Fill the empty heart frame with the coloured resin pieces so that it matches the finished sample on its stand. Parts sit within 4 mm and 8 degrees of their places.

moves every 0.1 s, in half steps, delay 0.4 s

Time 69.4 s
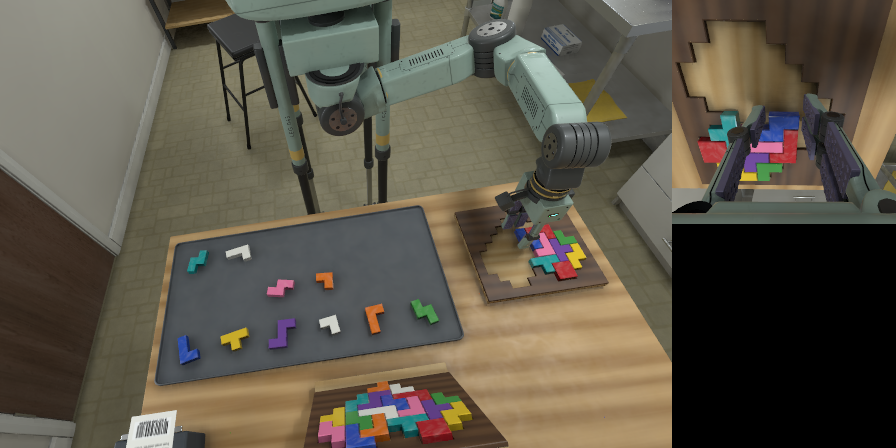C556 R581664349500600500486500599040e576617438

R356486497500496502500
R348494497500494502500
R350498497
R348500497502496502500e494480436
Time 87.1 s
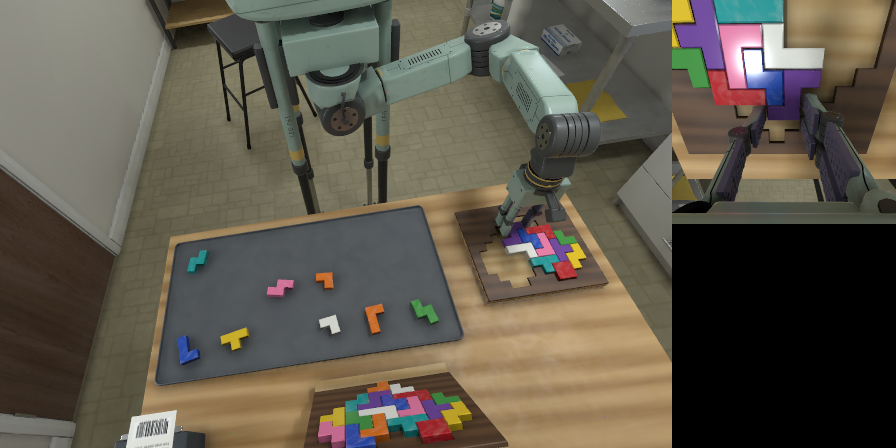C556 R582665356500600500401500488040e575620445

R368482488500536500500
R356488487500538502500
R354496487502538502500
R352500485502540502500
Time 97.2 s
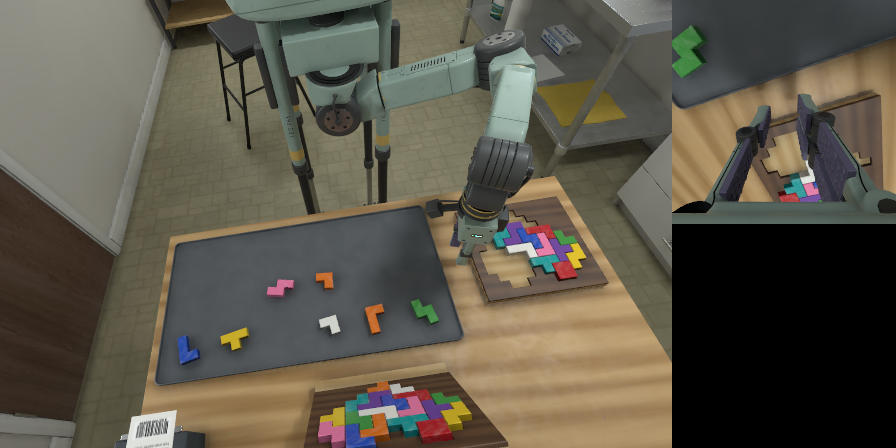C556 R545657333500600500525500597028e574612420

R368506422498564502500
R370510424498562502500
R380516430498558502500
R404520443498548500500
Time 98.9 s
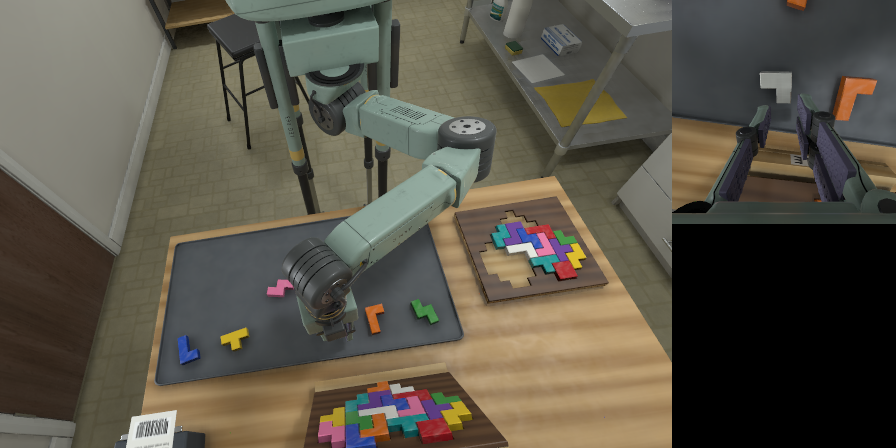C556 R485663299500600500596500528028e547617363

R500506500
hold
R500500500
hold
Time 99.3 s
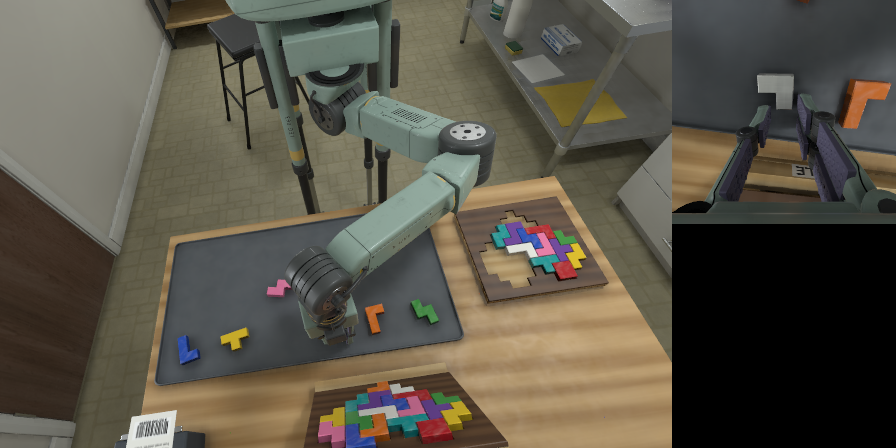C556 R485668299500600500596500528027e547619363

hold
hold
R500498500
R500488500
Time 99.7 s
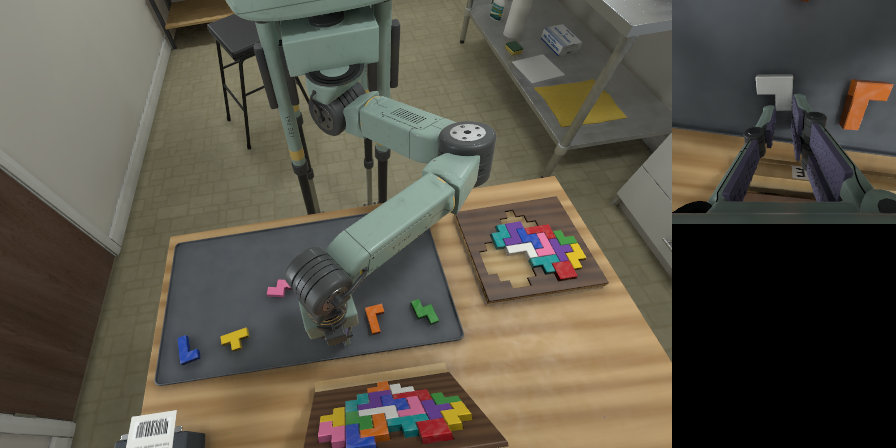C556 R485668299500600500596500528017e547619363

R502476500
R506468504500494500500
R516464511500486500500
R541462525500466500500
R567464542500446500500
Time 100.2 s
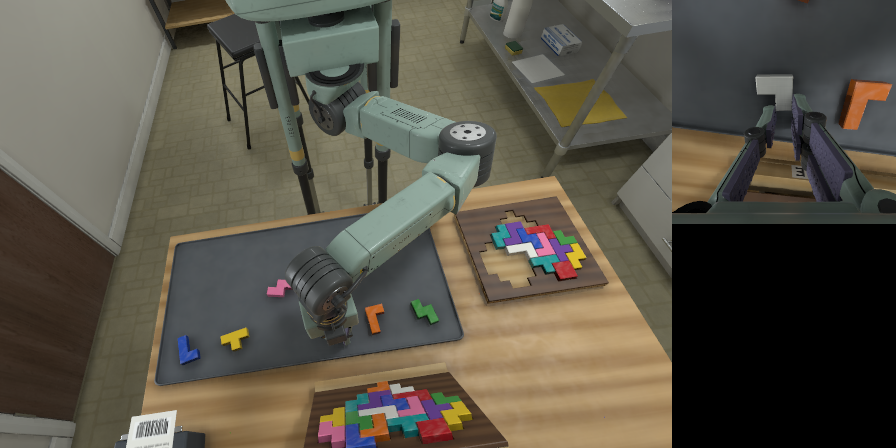C556 R485667299500600500596500528016e547619363

R584472555500430500500
R592482559502422500500e557472588
R594492561502420500500
R596498563502418500500
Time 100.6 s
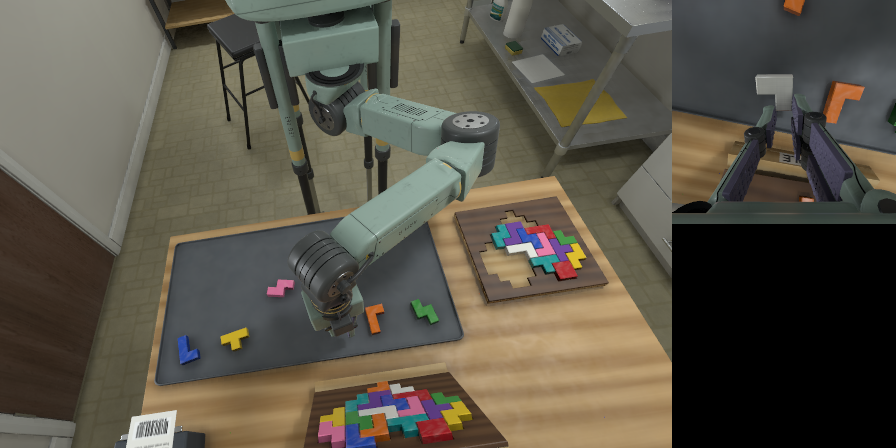C556 R489660301500600500592500540016e550615367

R596500561502418500500
R598500561502418500500
R600500563502418500500
R596500563500418500500
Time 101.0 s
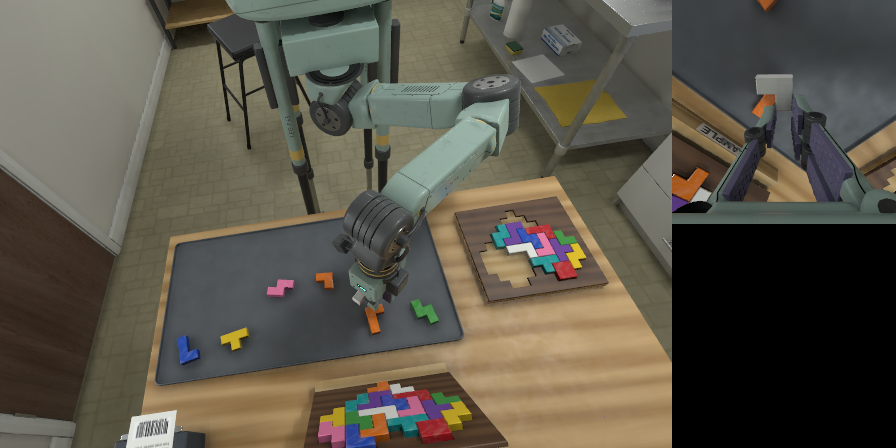C556 R508656313500600499557500582016e562609385

R598500563500416500500
R598500563502418500500
R596500561502420500500
R596500561502418500500e505510580
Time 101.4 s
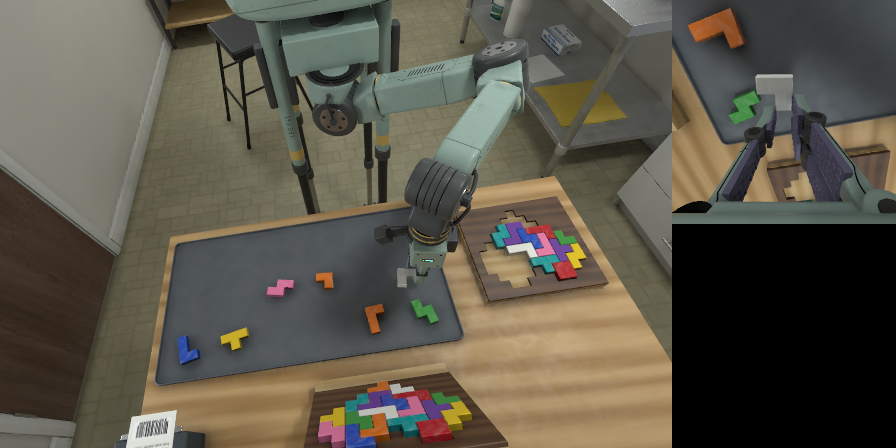C556 R529656326500600500501500600016e570607406

R596500561500418500500e504516576
R594500561500420498500e496504572
R598504563502418498500
R596506561502418500500
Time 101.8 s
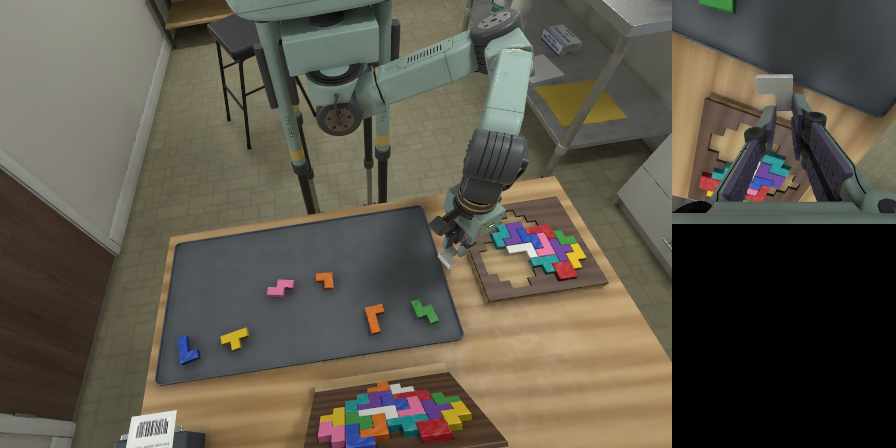C556 R549656339500600500444500583016e572604426

R588512555500426500500
R576516549500436498500
R551518534500458498500
R527518519500476498500
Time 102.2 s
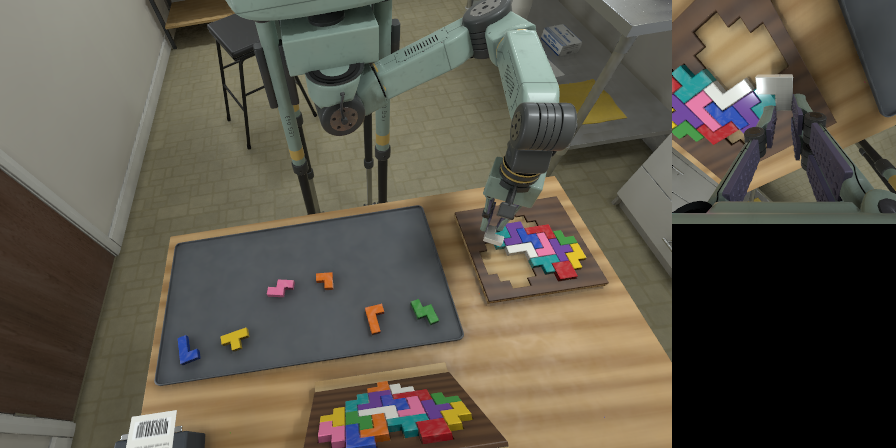C556 R570656353500600500407500536016e572606442

R510514506
R502508500
hold
hold
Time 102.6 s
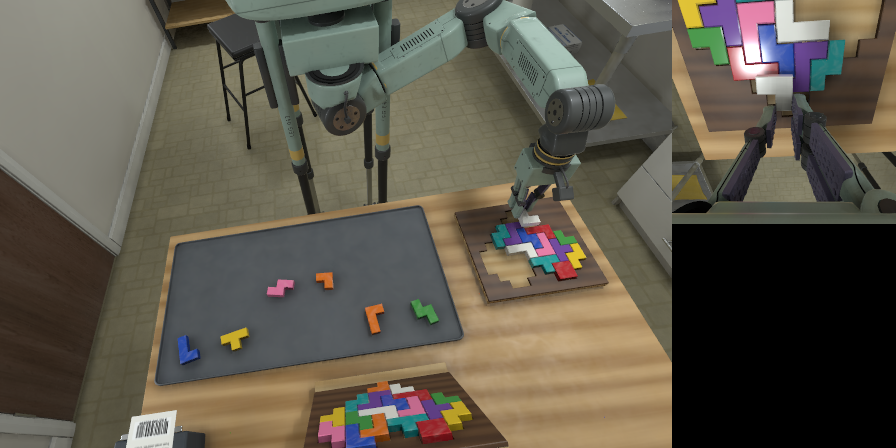C556 R586659363499600500400499491016e570606451

R500500500
hold
hold
R502504502
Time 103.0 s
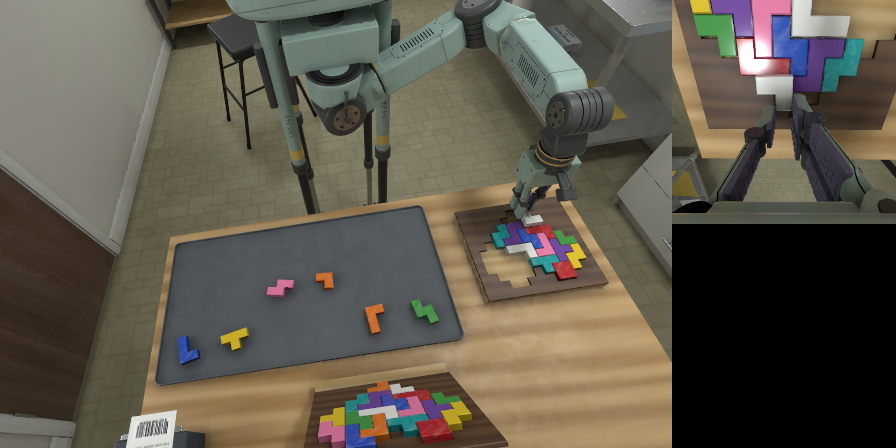C556 R587661363500600500401500487016e570606452

R504506506
R502510504
R500510502
R500512500
R500512500
R500512500
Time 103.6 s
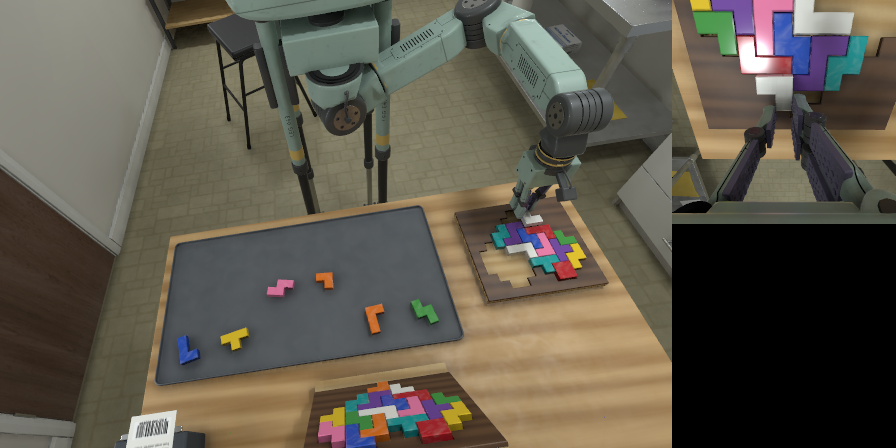C556 R588662364500600500401500487016e570607452

R500512500
R500512500
hold
hold
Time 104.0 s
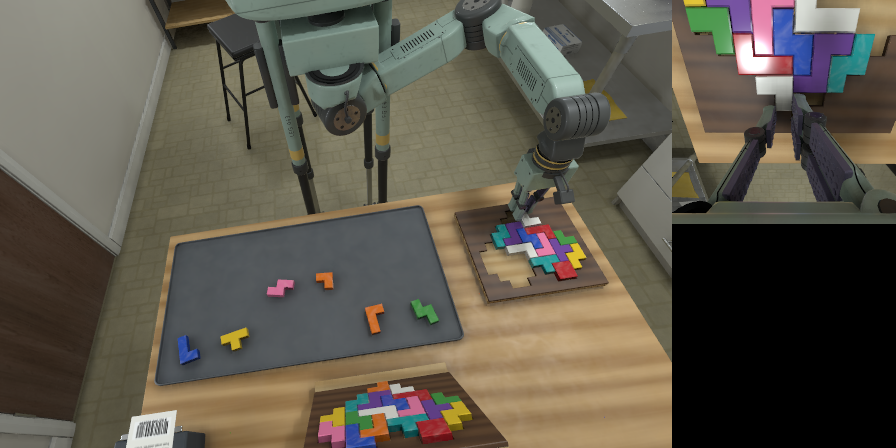C556 R587665364500600500401500487016e570608453

R500502500500500500510
R500502500500500500506
hold
R500500500
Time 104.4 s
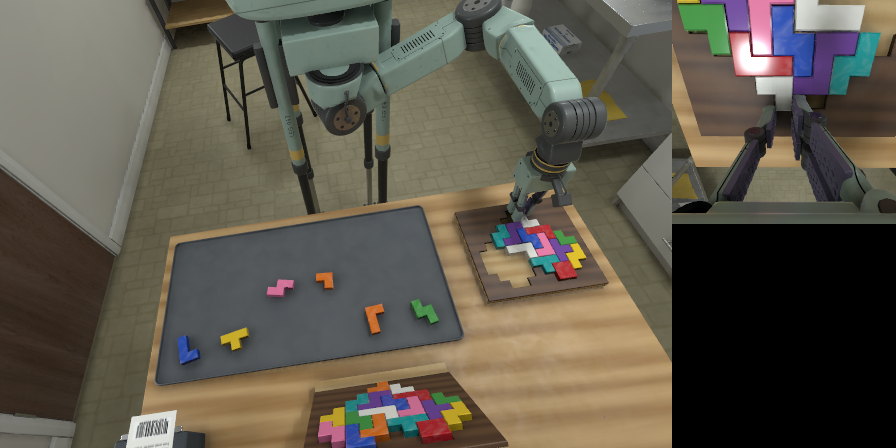C556 R587666364500600500401500487016e570609453

R500498500
R500490500
R498482498
R492474494
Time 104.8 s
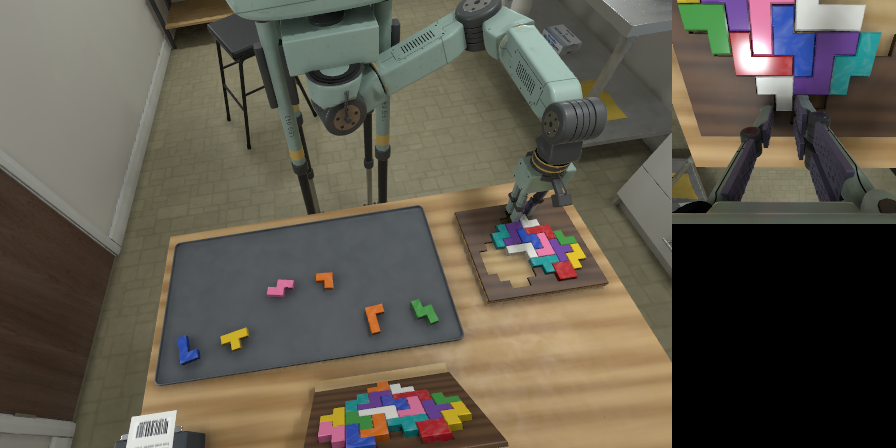C556 R587667364500600500401500487022e570609453

R481470481500498500524
R453470454500496502500e505488460
R424472430502492500500e516502434
R401480409502490500500
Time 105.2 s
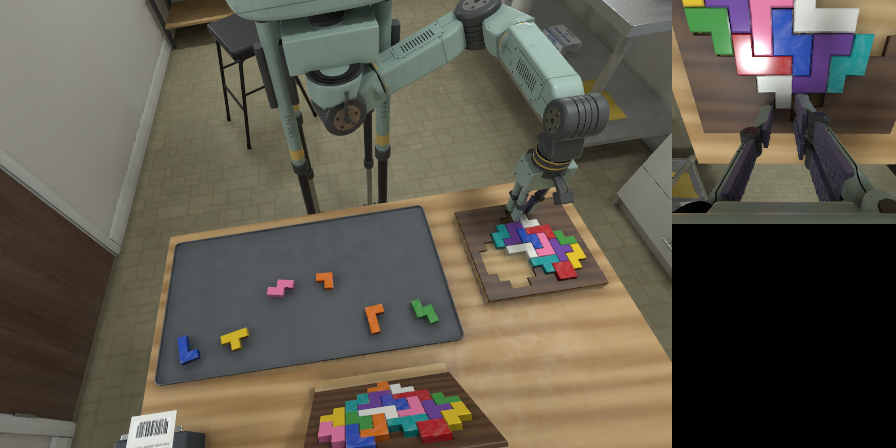C556 R587664364500600500401500487022e570608453

R393486398500490500500
R387492394500490500500e508502386
R389498396500488500500e502512382
R387506394498488502500e488500380
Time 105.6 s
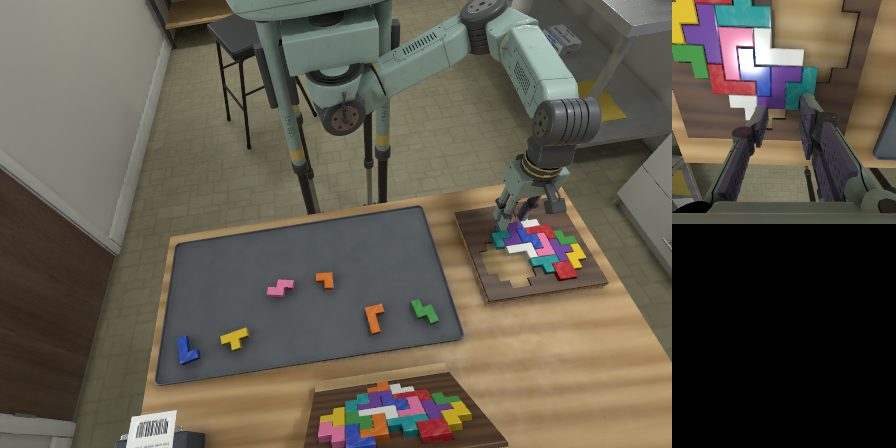C556 R575658353500600500401500483038e571606445

R385508394498490500500e474490377
R399512405498490500500
R411516415498492500500e473514399
R442518444498494500500e486534428
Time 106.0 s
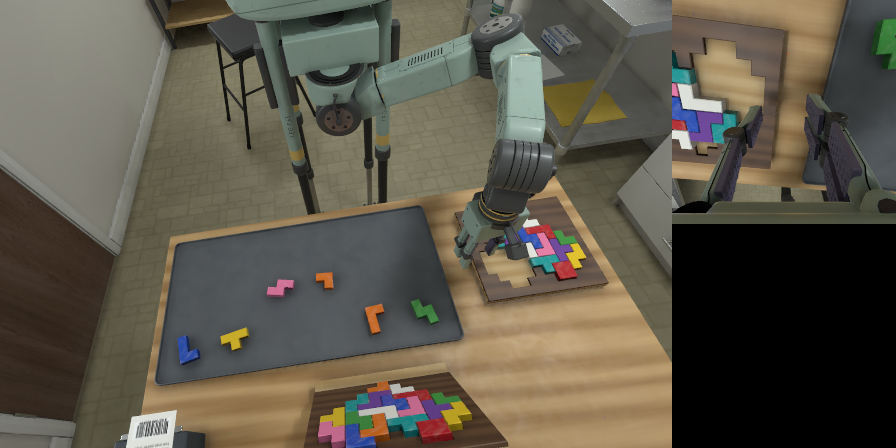C556 R552657331500600501403500475046e572606422

R469520471
R490516490
R498510496
R500506500
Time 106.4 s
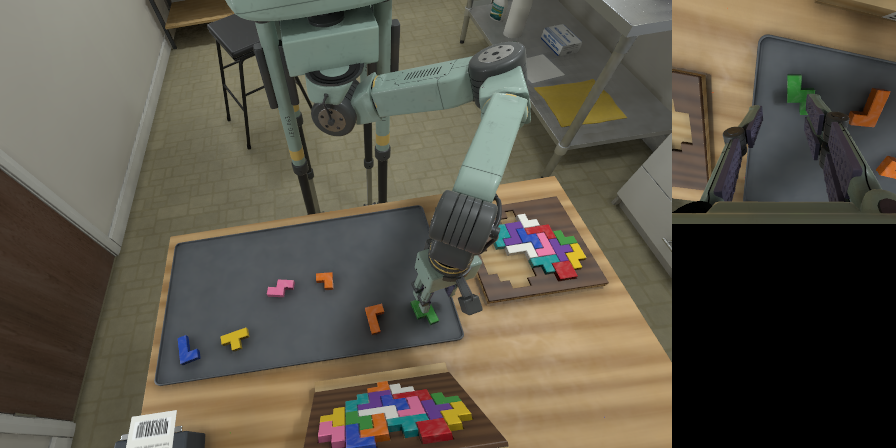C556 R531659312500600501405501469046e566605397

R502502502500500502500
hold
R500500500
R500504500
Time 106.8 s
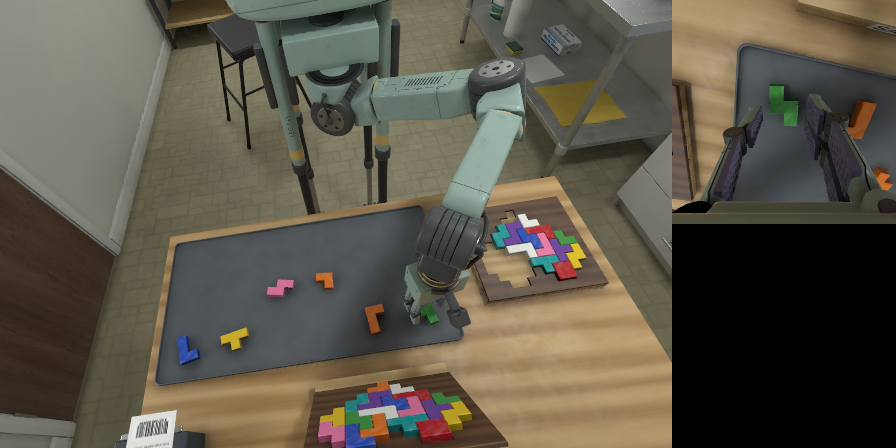C556 R528662309501600500405500468046e565609391

R500512500
R500522500500502500500
R500528500
R500524500500500500480
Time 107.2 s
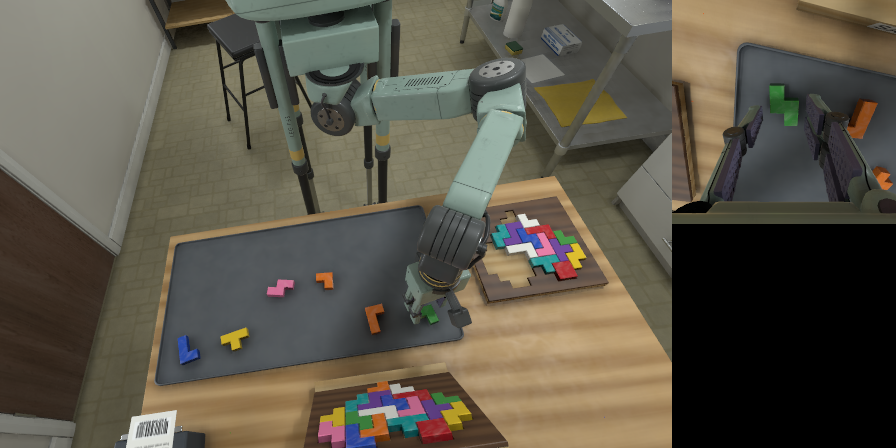C556 R528662310500600500405500468046e566610392

R500514500
hold
hold
hold
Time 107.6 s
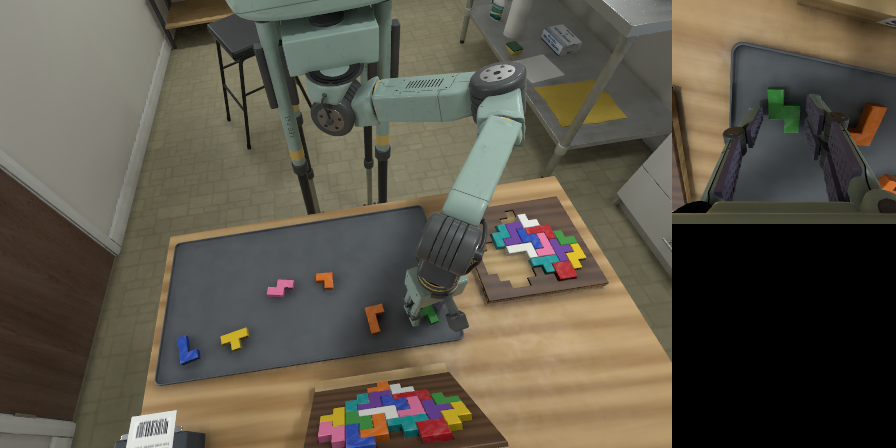C556 R528667310500600500405500469046e566611392

hold
R500498500
R500490500
R500478500
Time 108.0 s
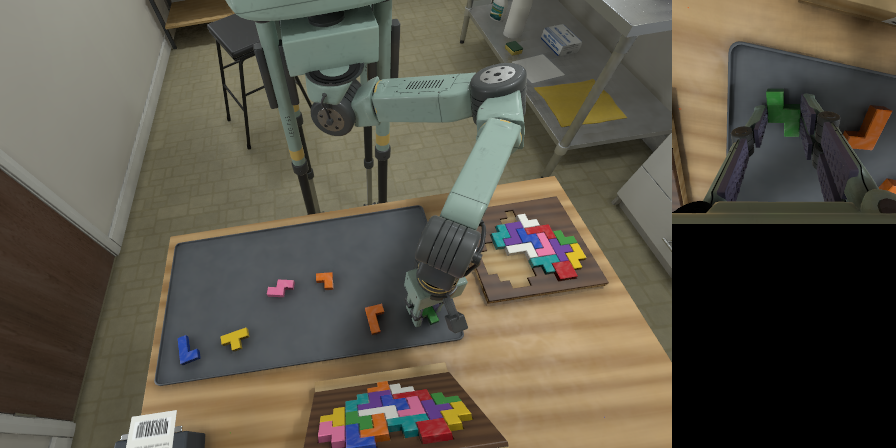C556 R528668310500600500405500468035e566612392

R508470504500502500500
R520466511
R547466526500506500500
R575468542500508500500
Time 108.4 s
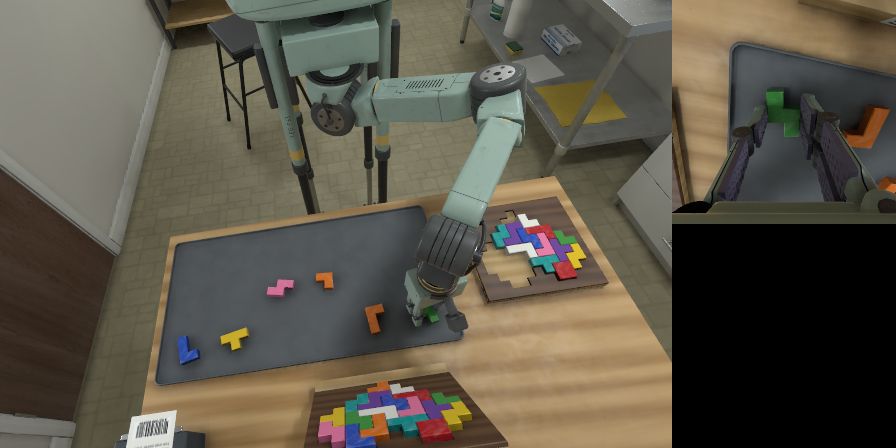C556 R528667310500600500405500468035e566612392

R596476553500510500500
R608484560502512500500
R612496562502514500500
R610504562500512500500
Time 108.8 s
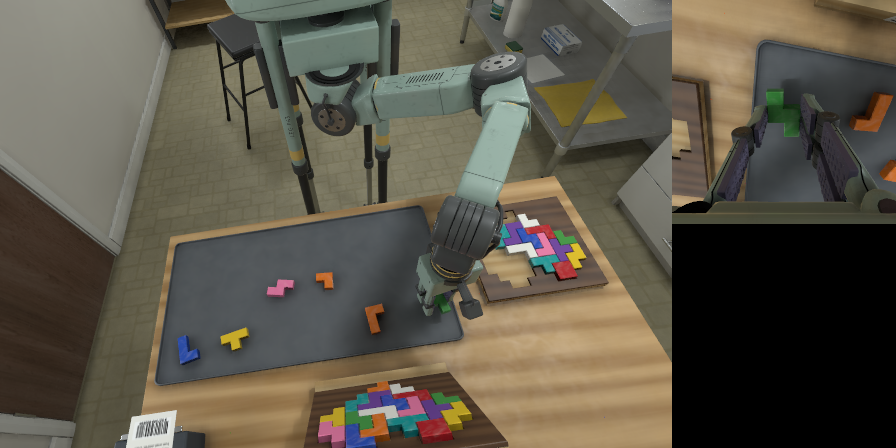C556 R535660313500600500404500472035e567609396

R602510559500512498500
R588512551500510498500
R559514532502506498500
R531514517502504500500
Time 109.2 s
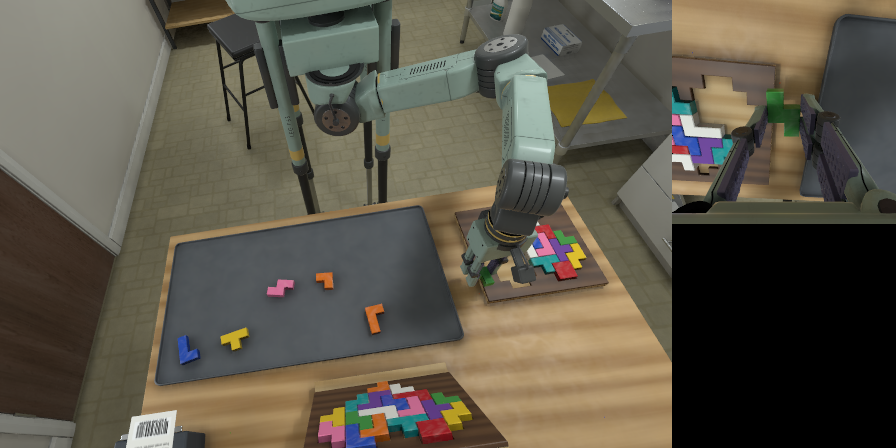C556 R558657326499600500402499480035e572610412

R512512506
R504508502
R500504500
hold
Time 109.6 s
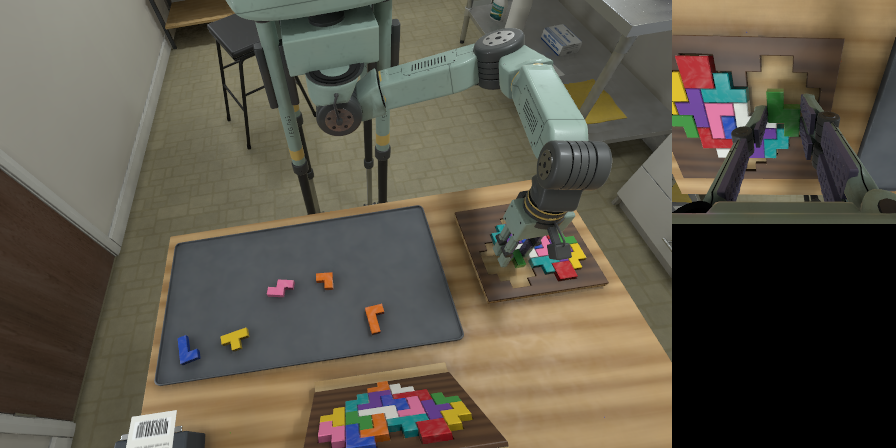C556 R574660335500600500401500486035e575614424

hold
hold
R502502502
R504506506
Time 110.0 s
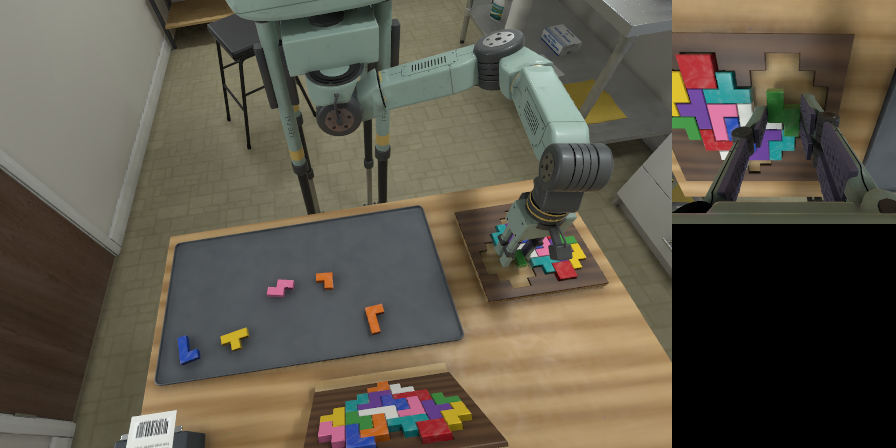C556 R575661335500600500401500487035e575615424

R502508506
R500510502
R500512500
R500512500
R500512500
R500510500
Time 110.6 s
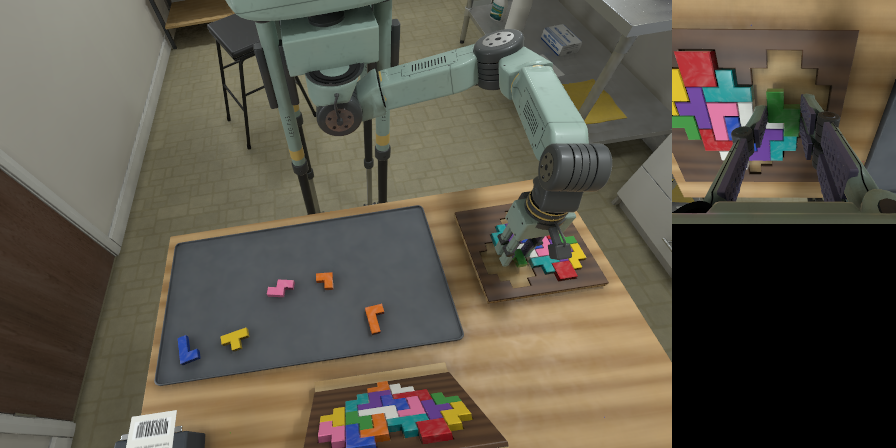C556 R575662336500600500401500487035e576615425

R500510500
R500508500
hold
hold
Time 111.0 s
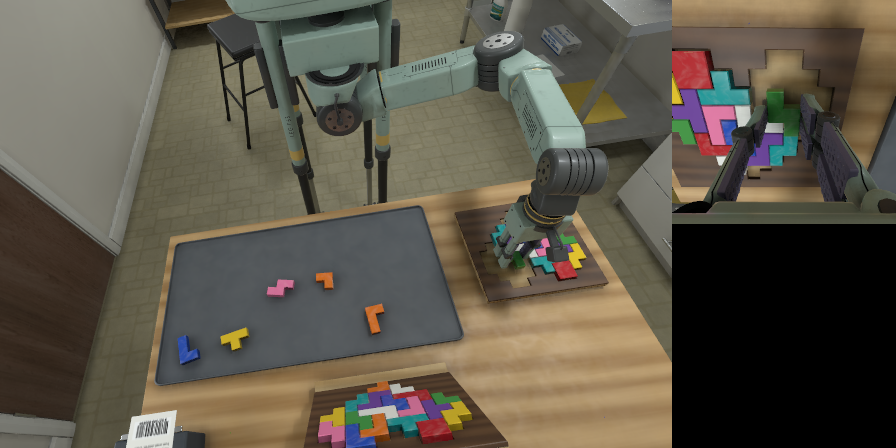C556 R575665336500600500401500487035e576617425

hold
hold
R500500500500500500510
R500500500500500500505
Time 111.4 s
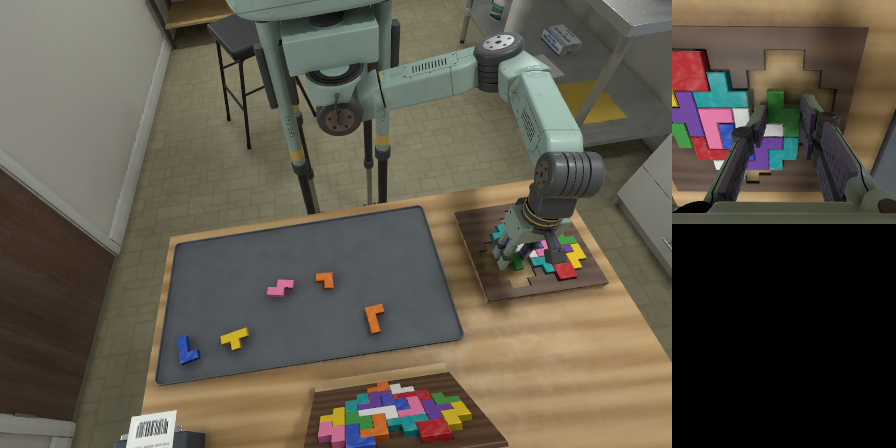C556 R575666336500600500401500487035e576617426

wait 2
R500496500
R500488500
R496478498
R486472496
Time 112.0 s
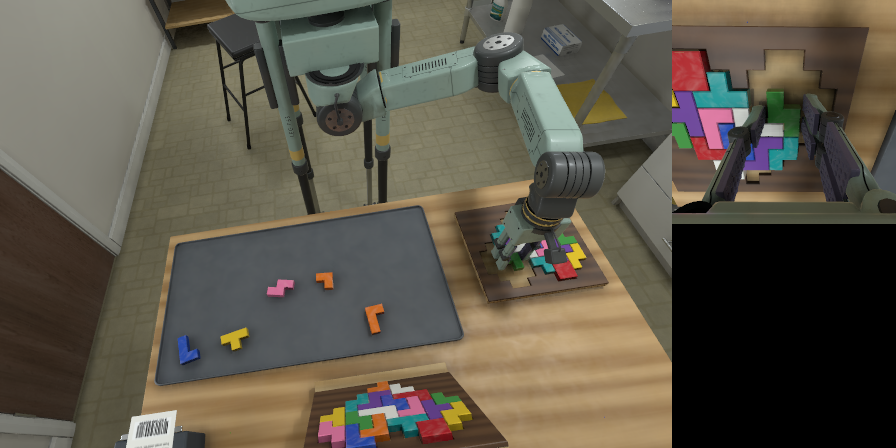C556 R575666336500600500401500487040e576617426

R460470489500498500524
R423470477500496500500e493482470
R387474466500496500500e491482458
R363480460500496500500
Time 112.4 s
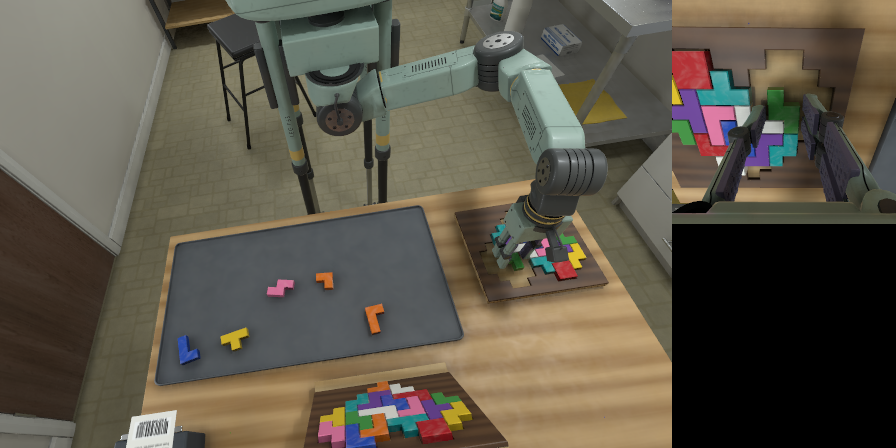C556 R575664336500600500401500487040e576616425

R353488457500494500500
R347496457500492500500
R351500457500492502500
R349500455500494502500
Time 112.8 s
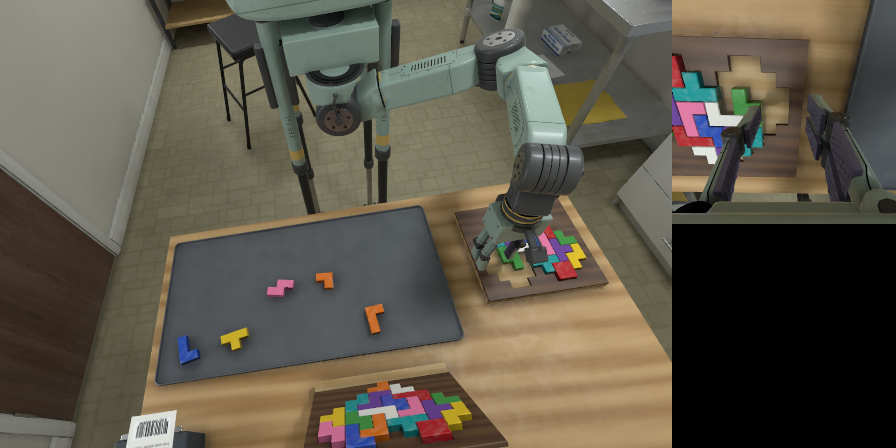C556 R560658332500600500401500485053e574612420

R353500457500494502500
R353500457498494502500e451510392
R351500457500494502500e442516388
R349502455500494502500e425504392
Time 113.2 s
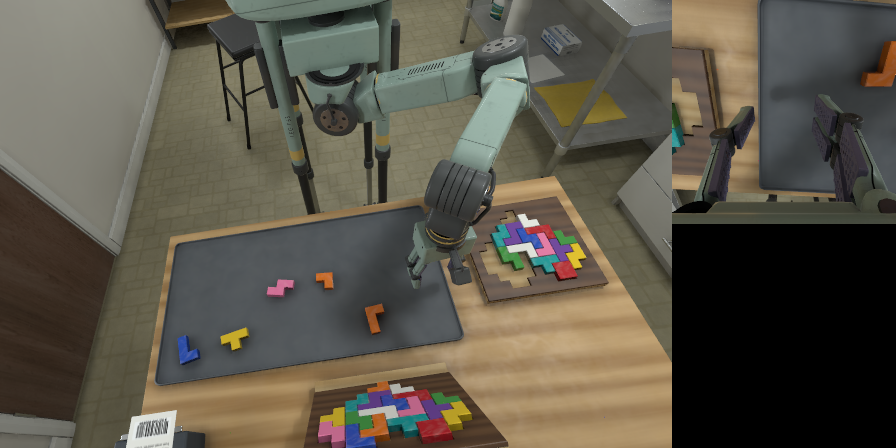C556 R529656323501600500402501480064e569606403

R353498457498494500500e411488403
R353498457498494500500
R349502455498494502500
R351506455498494502500
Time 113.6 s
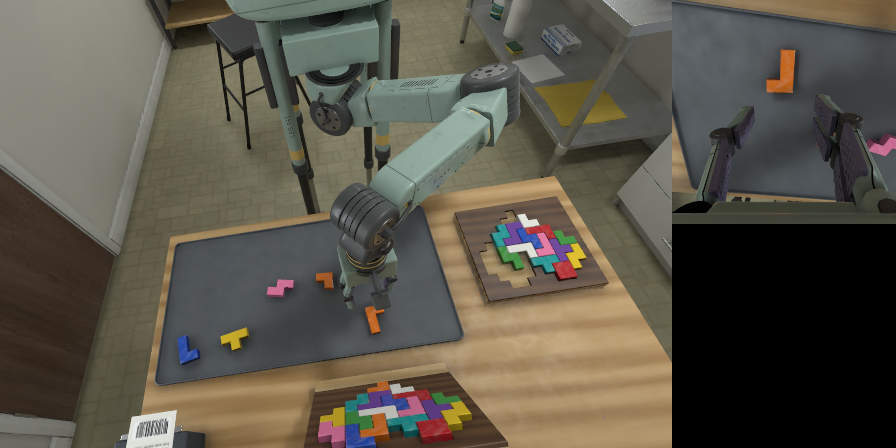C556 R497656314500600501403500475064e557606381

R359510457498494500500
R373516462498494500500
R399520469498494502500
R439520480
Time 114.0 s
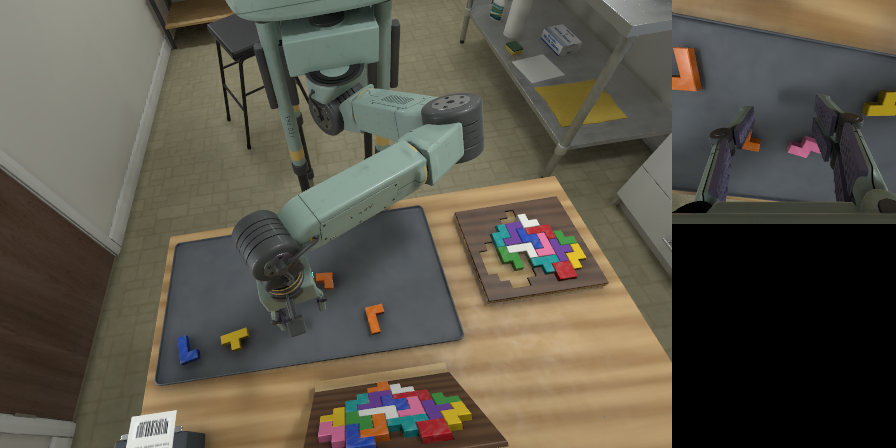C556 R466656305500600501404500471064e536603361

R472518489
R494514494
R500510496
hold
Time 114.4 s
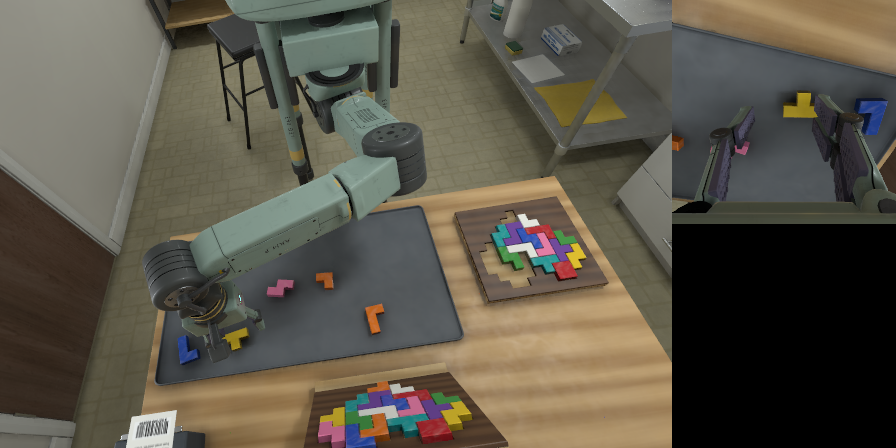C556 R438660298501600501406501467064e512605348

hold
hold
hold
R500512500500502500500
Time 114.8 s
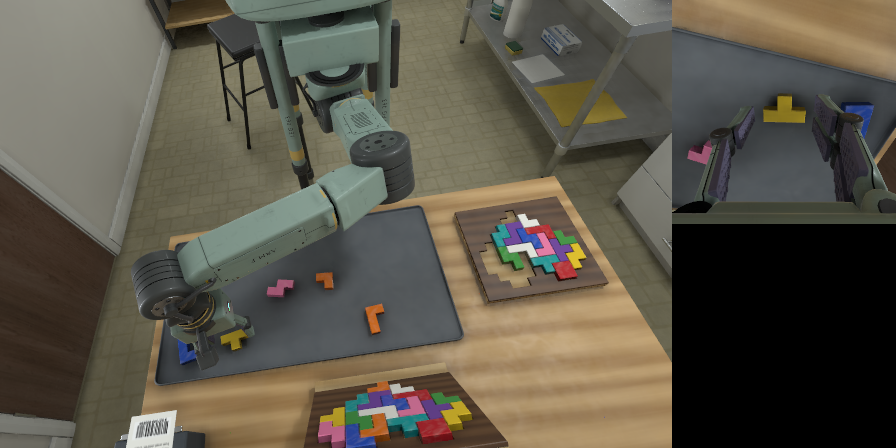C556 R435663296500600500406500466064e509607347

R498524500
R498528500500502500500
R498524500500502500480
R500516500
hold
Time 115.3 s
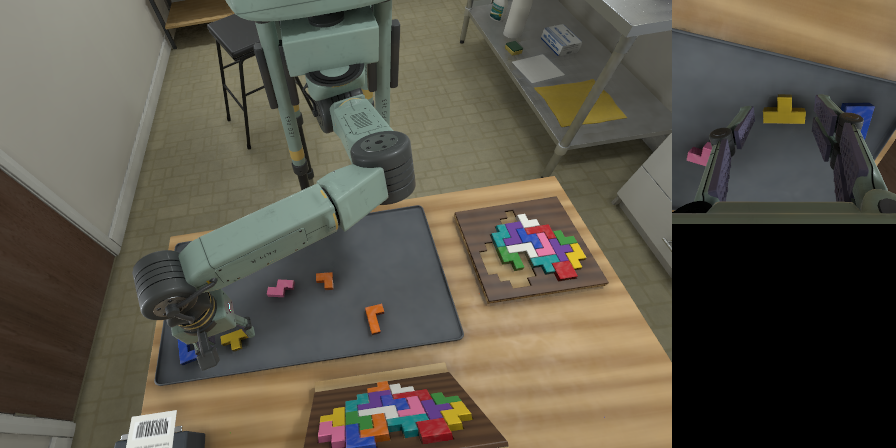C556 R435663296500600500406500467064e510607347

hold
hold
hold
R500498500
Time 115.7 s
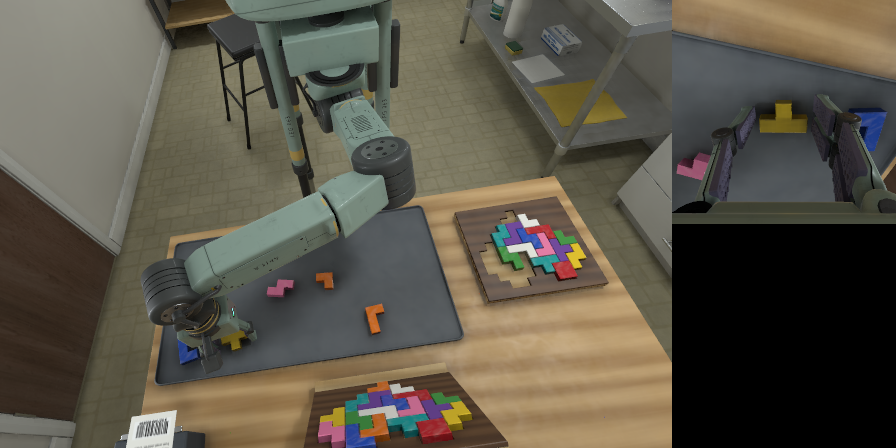C556 R434668296500600500405500468059e510609346

R500488500
R502476502
R510466504500502500500
R524462507500508500500
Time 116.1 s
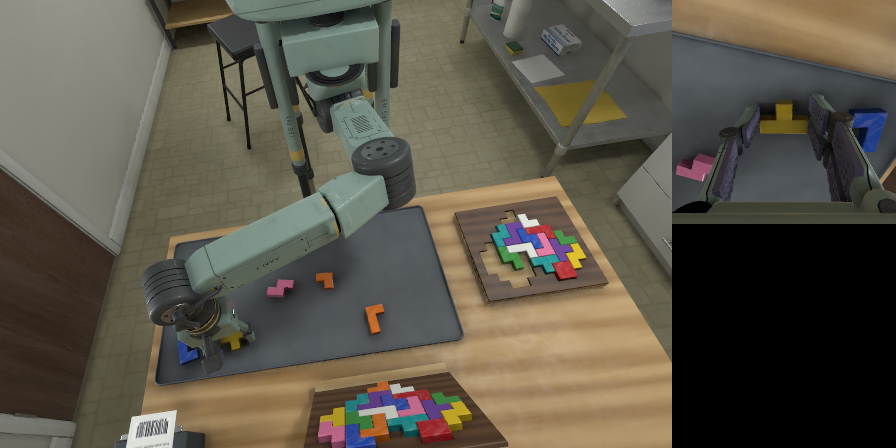C556 R434668296500600500405500468052e510610346

R557462518500522500500
R591466531500536500500
R621472540502546500500
R631482542502552500500e612506558
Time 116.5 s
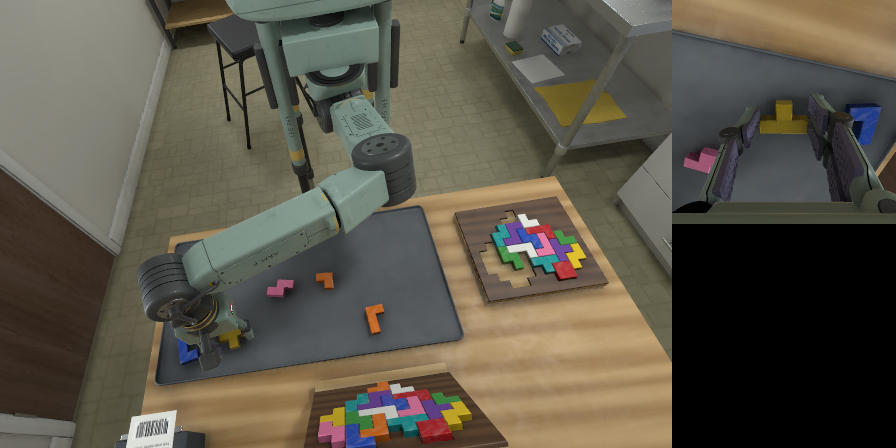C556 R435664297500600500405500468052e510608347

R635492544502554498500e612518564
R641498547502556498500e610524574
R639500547502554498500e601528579
R639502547502554498500
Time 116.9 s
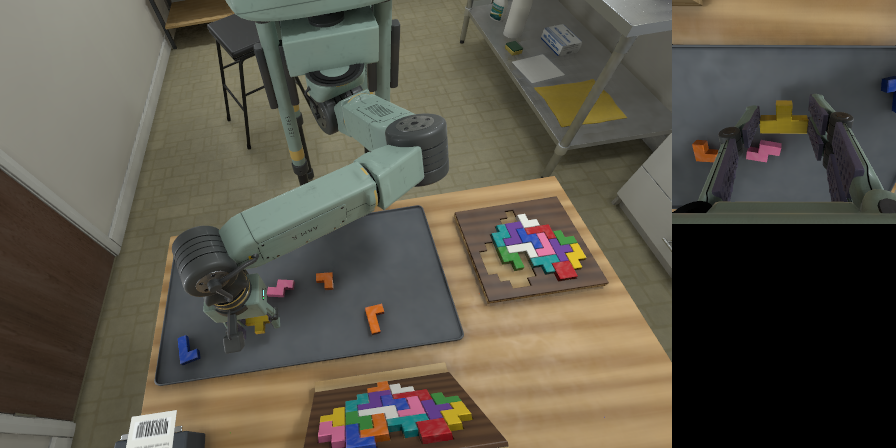C556 R453657302499600499400499492052e527604355

R639502547502554498500
R637502544502554500500
R641500545502554500500e563510606
R639500547502554498500e551500608
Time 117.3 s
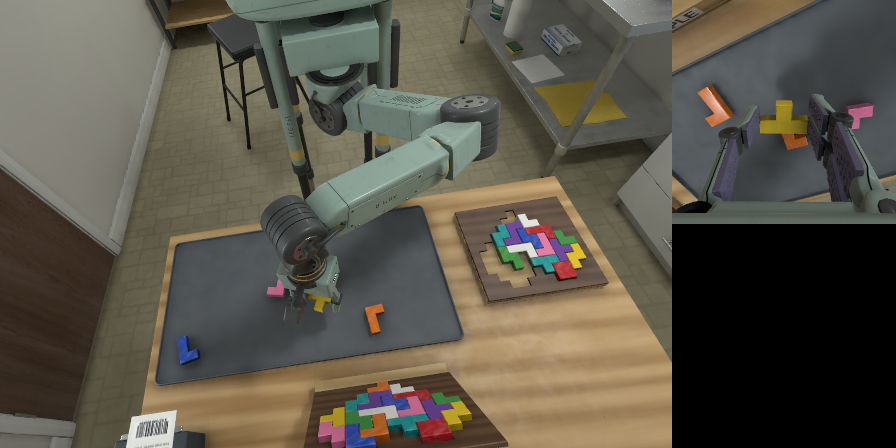C556 R482656312500600499405500531052e550609370

R641500549502554498500e540490613
R637502546500554500500e531498603
R641504545500554498500e523494603
R637506544500554498500e519510589
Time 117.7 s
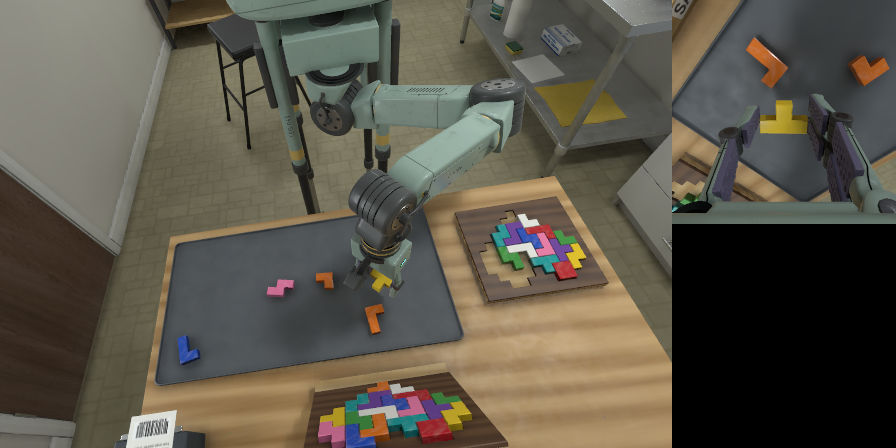C556 R510656321499600499424500565052e566614390

R627512542500550498500e512506576
R607518535502542500500e504498562
R573518522502528498500e501498536
R538516511500516498500
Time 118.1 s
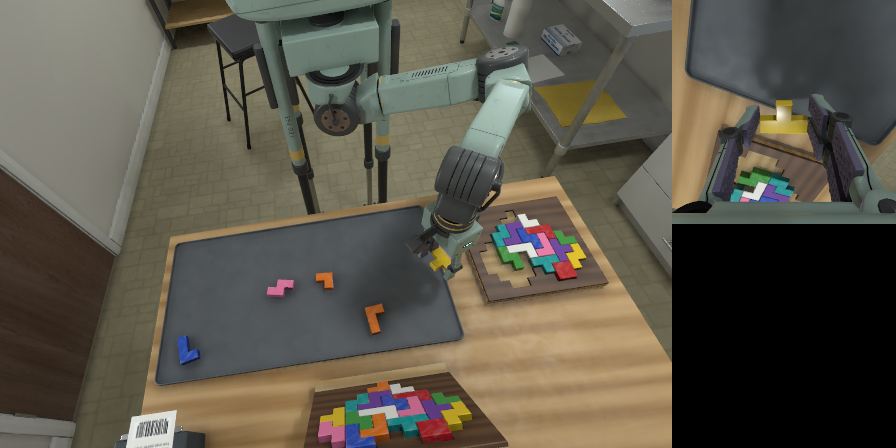C556 R540656331499600500455500589052e574614413

R514514504
R504510500500502500500
hold
hold
